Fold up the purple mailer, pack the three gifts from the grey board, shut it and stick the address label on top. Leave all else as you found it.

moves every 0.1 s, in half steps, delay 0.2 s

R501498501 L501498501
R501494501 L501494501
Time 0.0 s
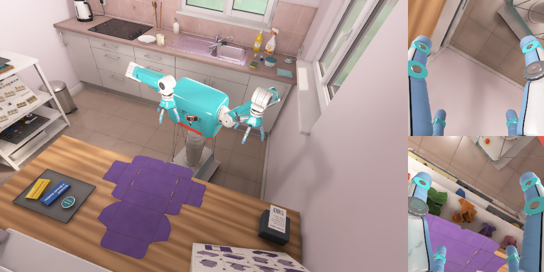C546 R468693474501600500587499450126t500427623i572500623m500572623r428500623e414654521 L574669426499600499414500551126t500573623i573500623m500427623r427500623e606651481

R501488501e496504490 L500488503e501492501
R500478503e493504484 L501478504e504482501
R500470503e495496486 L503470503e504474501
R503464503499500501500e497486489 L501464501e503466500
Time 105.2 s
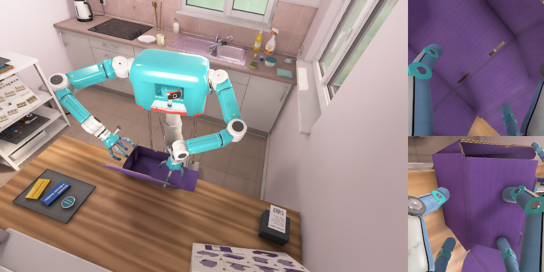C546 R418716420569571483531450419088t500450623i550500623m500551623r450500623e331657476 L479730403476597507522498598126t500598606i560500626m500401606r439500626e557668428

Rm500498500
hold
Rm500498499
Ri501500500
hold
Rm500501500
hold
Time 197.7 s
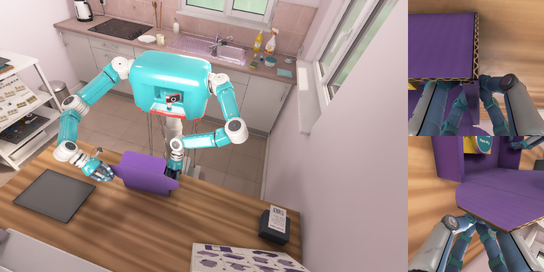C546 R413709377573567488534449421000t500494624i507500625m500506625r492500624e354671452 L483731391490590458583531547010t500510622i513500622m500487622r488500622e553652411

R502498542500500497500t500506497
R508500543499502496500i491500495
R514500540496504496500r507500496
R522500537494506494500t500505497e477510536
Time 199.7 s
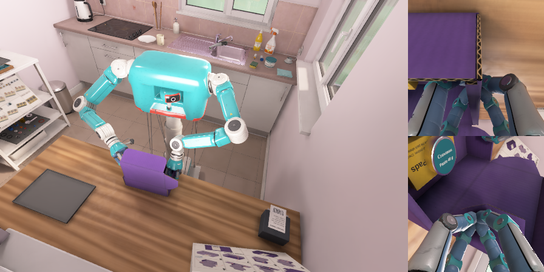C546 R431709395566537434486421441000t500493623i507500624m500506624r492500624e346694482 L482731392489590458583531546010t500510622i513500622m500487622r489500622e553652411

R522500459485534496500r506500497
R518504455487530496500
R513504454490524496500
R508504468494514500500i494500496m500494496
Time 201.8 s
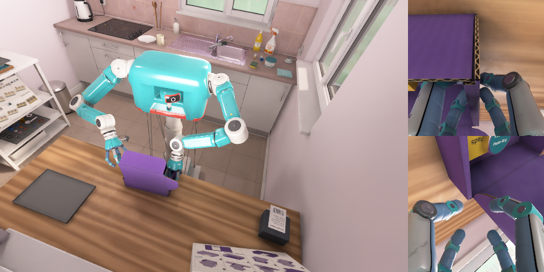C546 R418710399536569437522428434047t500470622i531500624m500530623r471500624e344689477 L483732392490591459583530546018t500514622i517500622m500483623r485500623e553652411

R533514534522496551500 L503472514t500503501i502500501
R532518530523496550500t500501500i498500500m500499500 L505452523i498500501m500501501
R521532513516496537500i499500500m500499500 L507440527m500501500
R507546496508498520500 L510440521501500501500t500496500i497500500m500503500r503500501
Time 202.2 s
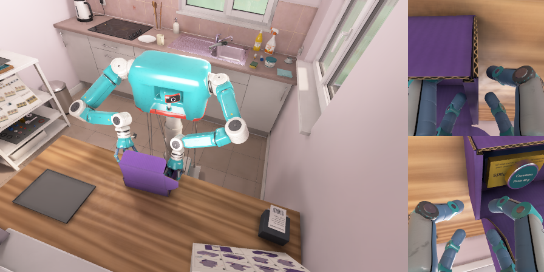C546 R425714406507587451548454426045t500471623i530500623m500529623r471500623e356684459 L483730393490591459583530546041t500527623i530500623m500473623r474500623e554651411

R499546487504500507500 L530452485507504510500t500494500i495500500m500505500r504500501
R497538486 L553468446512506519500t500494500i495500500m500505500r504500500
R499536484 L579486426511498517500t500494500i495500500m500505500r506500500
R497532486t500505500i495500500m500496500r505500500 L586496422508492514500t500494500i495500500m500505500r506500500e574480537
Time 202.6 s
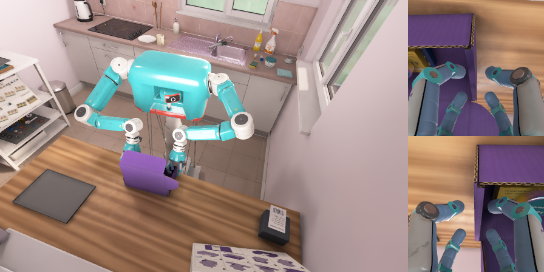C546 R427723406492591458557470423043t500472623i529500623m500528623r472500623e364685453 L486718395487591461583532546035t500524623i526500623m500475623r475500623e561643412

R494518491i494500500m500495500r506500500 L565508415512492519500t500494500i495500500m500505500r505500500
R499506499t500505500i494500500m500495500r506500500 L541516410518496524500t500494500i495500500m500505500r506500500
Rt500505500i494500500m500495500r506500500 L514510434519512531500t500494500i494500500m500505500r506500500
R501496501t500505500i494500500m500495500r506500500 L491496459516526537500t500494500i494500500m500505500r506500500e508546506
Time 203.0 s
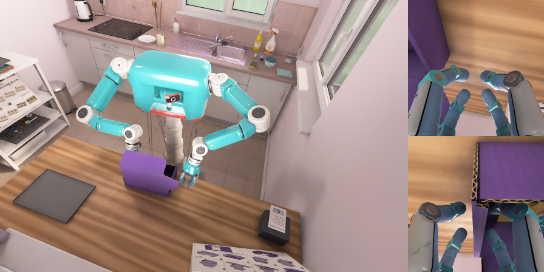C546 R427730403492591459557470423037t500475623i525500624m500525623r475500624e365687454 L502717377475592469577538552022t500516623i520500623m500481623r481500624e577639419

Rt500505500i494500500m500495500r506500500 L486478460519526543500t500494500i494500500m500506500r506500500e503570506
Rt500505500i494500500m500495500r506500500 L494464448526520547500t500494500i494500500m500506500r506500500e483580500
R500498500t500505500i498500499m500495500r506500499 L475462452533514543500t500494499i494500499m500506499r506500499e445564481
Rt500505500m500495500r506500499 L442468469541510530500i494500499m500506499r507500499e406536463
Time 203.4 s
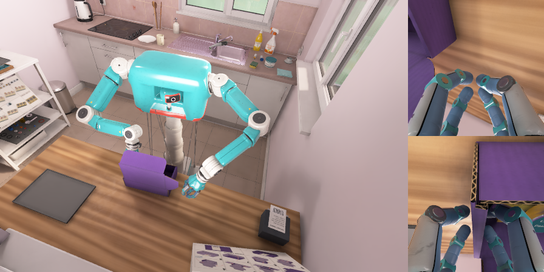C546 R427730403492591459557470423025t500481623i519500624m500520623r482500624e365687454 L502717365448585488571550549009t500509624i514500624m500487624r488500624e579649420

Rt500505500m500495500r506500500 L424472485538508519500i494500499m500506500r507500499e392518460
Rt500505500m500499500r501500500 L426484505522504509500i494500499m500505500e425508475
R500500503t500502499i497500499m500496498r503500498 L445500518i496500498m500503498r506500497
R500508503t500510494i483500492m500482490r516500490 L473502515t500494497i492500496m500506496r510500495
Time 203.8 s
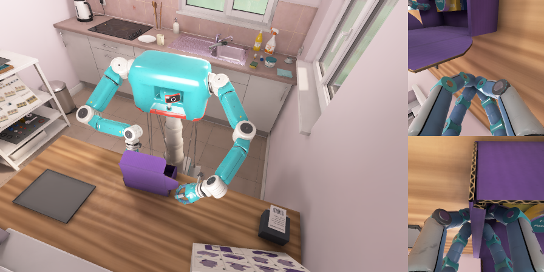C546 R427730403492591459557470423016t500487624i518500623m500516624r487500624e365687454 L491709358428568515562552558000t500505624i509500624m500492624r491500625e561659414

R500514503t500518487i473500483m500471481r527500481 Lm500506496
R500512503t500516489i476500485m500473482r525500483 Lt500494497
Rt500517488i474500483m500471480r526500481 L500498500
Rt500519487i472500480m500469477r529500478
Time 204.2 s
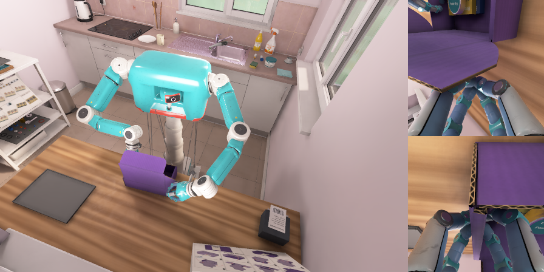C546 R427731403492590458557470423011t500490622i514500622m500514623r490500622e365688455 L484710360428567517562551560000t500505624i508500624m500493623r492500625e557660413

Rt500520486i470500478m500468475r530500476 Lm500506497r508500495
hold
Lt500495497
R500512503 L507496510i493500496r508500496
R500516503 L519494526501502501500
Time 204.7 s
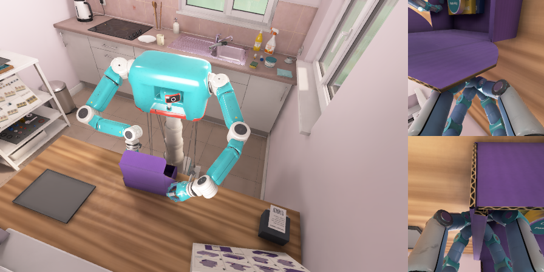C546 R427731403492590458557469424010t500491622i514500622m500514622r490500622e365688455 L484710360428567517562551560000t500505624i508500624m500493623r492500624e557660413

L528496534
R500518503 L525496537
L518496538i494500497r508500496
L512498541500500503500r507500496
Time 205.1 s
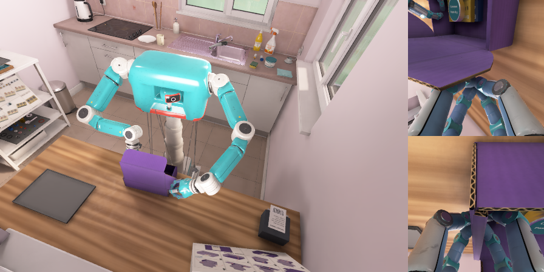C546 R427731403492590457557469424010t500491622i514500622m500514622r490500622e365688455 L487709365428567518562551559000t500505624i508500624m500493623r492500624e564660415

L505500543497498506500
L499500545497496508500t500496497e543502525
L491500545496492513500e541504525
L485504545494488514500i495500497
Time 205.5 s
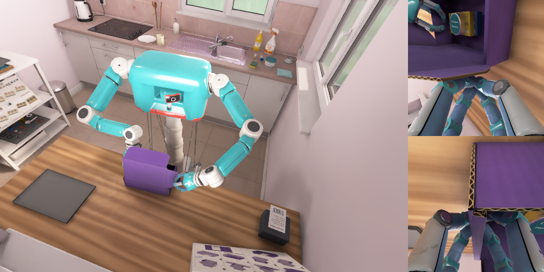C546 R427731403492590457557469424010t500490622i514500621m500514622r490500622e365688455 L490709374427566517561553559000t500505624i508500624m500493623r492500624e574660420

L487502532496490513500
L493498513
hold
hold
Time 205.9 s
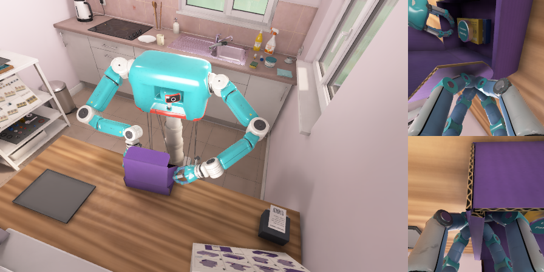C546 R427731403493590457557469424010t500490622i514500621m500514622r490500622e365688455 L488710382420559509551560561000t500505623i508500624m500493623r492500624e582661425

Li495500497
L497500503r506500496
L486500511494490508500i496500497
L471500522487476518500t500496497r506500497
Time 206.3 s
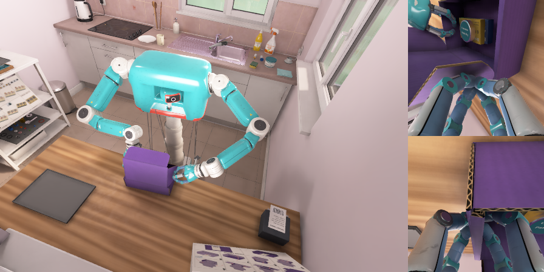C546 R427731403493590457557469424010t500490622i514500621m500514622r490500622e365688455 L488710382419559509551561561000t500505623i508500623m500493623r492500624e582661425

L464500523484466521500
L460498516484464518500
L467498509487470515500t500497498
L474494505490480513500
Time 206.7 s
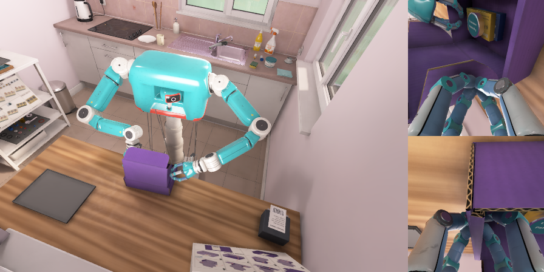C546 R427731403492590457557469424010t500490622i514500621m500514622r490500622e365688455 L483710385414550491534570563000t500505623i508500623m500494623r491500624e586663429

L479494504493484510500i496500498e467426460
L482494501493484510500e454430458
L482498495491478508500e451452464
L475498488489470511500r506500497
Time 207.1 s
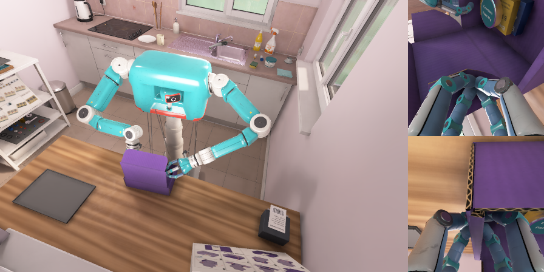C546 R427731403492590457557469424010t500490622i514500621m500514622r490500622e365688455 L477709387413540472516577561000t500506622i509500623m500494623r492500624e582652423

L466500483486464511500
L464500474487464510500
L465500470489470508500
L467502466490474507500
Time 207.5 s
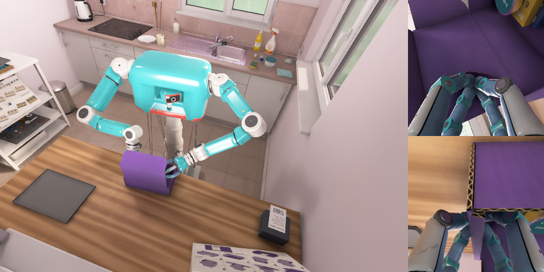C546 R427731403493590457557469424010t500490622i514500621m500514622r490500622e365688455 L471709384418529451496583556000t500506622i509500623m500494623r492500624e571647416

L475502468494482506500
L486502483499492501500
L494500494500496500500
hold
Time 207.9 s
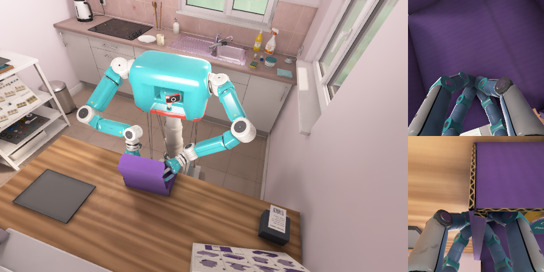C546 R427731403493590457557468424010t500490622i514500621m500514622r490500622e365688455 L465709377427521434482586548000t500506622i509500623m500494623r492500623e561653413

Lr505500498
hold
hold
L518494516504514496500t500497498
R497516503t500516490i477500485m500474484r524500484 L539490535509526492500
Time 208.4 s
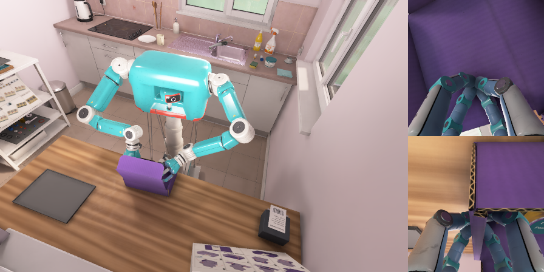C546 R427731403492590457556468424010t500490622i514500621m500514622r490500622e365688455 L465709377429521433481586547000t500506622i509500623m500494623r492500623e560654413

R497510503t500506497i491500496m500490496r509500496 L553490535509526483500r505500497
R497504503t500499500i501500500m500501500r499500500 L559494526506524475500m500505497e548432518
R497504503t500498500i502500500m500502500r498500500 L562494512505522468500
R497504503t500497500i503500500m500503500r497500500 L562496501503518463500
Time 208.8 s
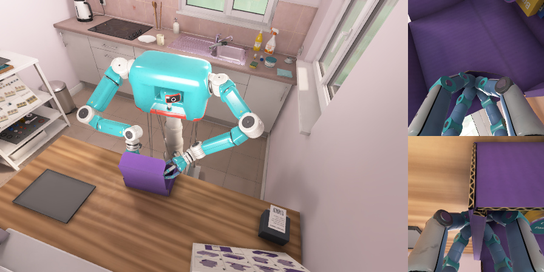C546 R427731403492590458556469423011t500490622i515500622m500514623r489500622e365688455 L474708383422531446497585553000t500506622i509500623m500494623r491500624e569647415

Rt500496500i504500500m500503500r496500500 L561498491499512459500
R499500501t500486501i513500501m500511500r486500501 L554498481501506460500t500501500i499500501m500503501r501500501
Ri515500501m500513500 L527502474520492483500
R501492504 L502508467541476511500i498500500m500503500r502500500
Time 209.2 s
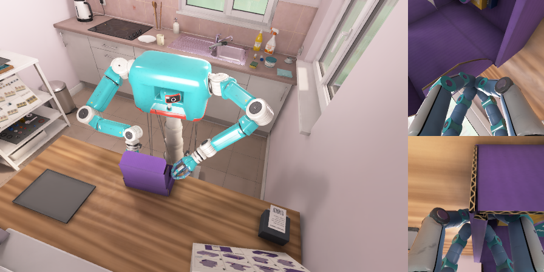C546 R427732403492591459557470423020t500485622i519500622m500519623r485500622e365688455 L487708383428553455527580553000t500506622i509500623m500494623r491500623e574629419

R504472513i502500500m500503500r496500500 L491510467548468523500i496500500e494522491
R507450521i497500500m500498500 L489508469549466525500i496500499e492518491
R505440528i496500500 L485506470548468523500t500503500i498500499m500504498r501500499e496526493
R507438530t500494500i502500500m500503500r494500500 L488508470546468525500t500495494i486500490m500517489r514500490e500534494
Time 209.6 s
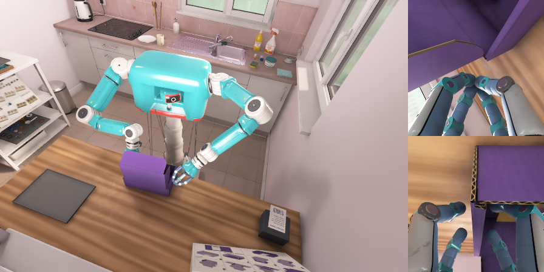C546 R427728405492591459557470423042t500474623i531500623m500529623r474500623e365687455 L488710375431561460510562578000t500507623i509500625m500494625r490500625e572626418

R518428533496498496500t500486500i512500500m500513500r486500500e500474483 L489508469546468525500t500486488i474500479m500529478r526500479
R529418536490496490500t500479500i520500500m500521500r479500500e495452472 L488510470549466525500t500480484i469500471m500534469r531500471
R532414530490494487500t500476500i525500500m500525500r475500500e495426460 L488508470549466525500t500488492i477500482m500527479r523500482
R535412522492494489500t500480500i521500500m500522500r478500500e501408455 L486508469548468526500t500495497i486500490m500518487r514500490e503558497
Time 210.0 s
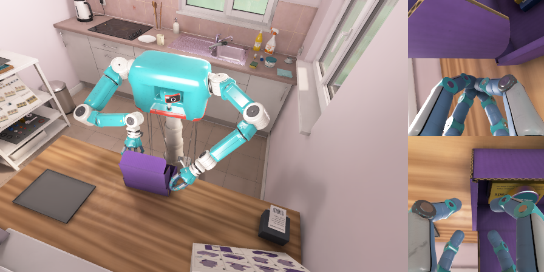C546 R430713412495590456557467425057t500464623i535500623m500535623r465500623e364683452 L485713368429561466480529594000t500505619i507500622m500496623r493500622e571633417

R538412508493494490500i514500500e508402456 L485508467546468525500t500502501i496500497m500508495r504500498e500562500
R541414494493496490500e516404462 L486510469548466523500t500503502i499500499m500505497r501500499e494558500
R541414482497496491500e522416468 L485508470548466523500e487552498
R540416472502496493500e529436475 L483508471548468523500i497500498e480550497
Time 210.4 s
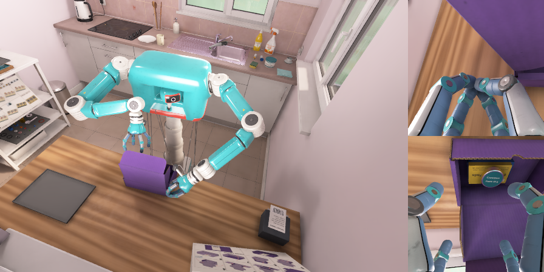C546 R439694415504587450557457430104t500441623i558500624m500559624r442500624e364664442 L482715361425559470455488588000t500507620i508500622m500496623r492500623e571645416

R542420462506498492500e534450478 L483508471548466523500e479546498
R542426454511498492500 L482508470546466522500t500496498i491500495m500511493r509500495e476542498
R538436444517500495500 L481508471546466522500t500488492i479500485m500523483r521500485e470544498
R534446431520500495500 L481506471548466523500t500486491i477500482m500525480r523500482e467538498
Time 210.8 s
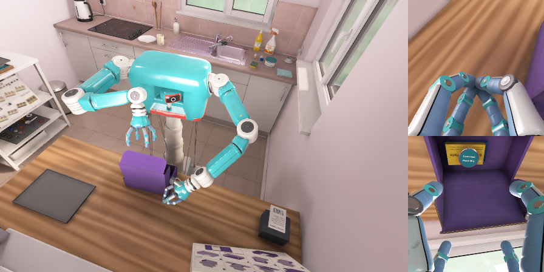C546 R448677408510588453556456430106t500441623i560500624m500560623r440500623e371648436 L478718354422556472441449563000t500508621i509500622m500496623r491500623e567656416

R530468418521500493500 L481506471548466523500t500494496i487500491m500516489r513500491e465534498
R523490411523500495500 L479506473546466522500t500501501i497500499m500506497r503500499e465534498
R517496408521500496500 L481506474546466522500t500503502i500500499m500504498r501500500e465532501
R517496414518500496500 L485506479542470520500t500502501i499500499r501500499e467526501
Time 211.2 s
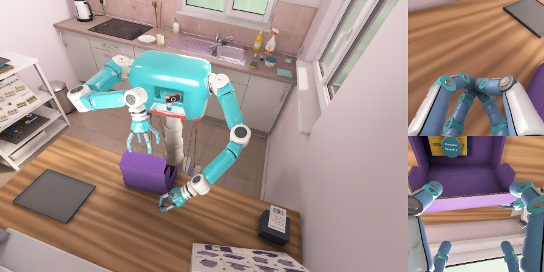C546 R455668391514594468554465423106t500441623i560500624m500560623r440500623e381641433 L474720348420553472441422523000t500506619i508500621m500496623r492500621e560665415

R512496444510500496500 L490504487527480513500m500504497e477520502
R503498480 L494500497510492504500
Lt500493496i488500493m500513491r511500493
L500496503t500485490i477500483m500525480r522500482
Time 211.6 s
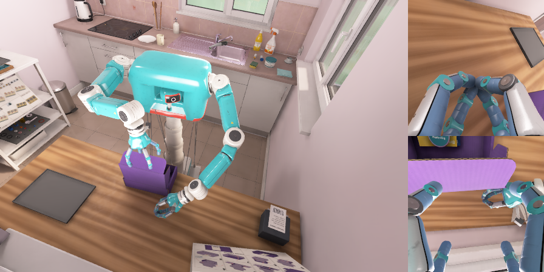C546 R458668376517596479554473420106t500441623i560500624m500560623r440500623e395638430 L471721343418550471450414491000t500508621i510500622m500496623r490500622e553671415

L501496501500500500500t500482487i473500477m500529474r527500477
Lt500489493i482500487m500521484r518500487
Lt500497498i492500495m500512492r508500496
R500496506 Lt500503502i501500501m500502499r499500502
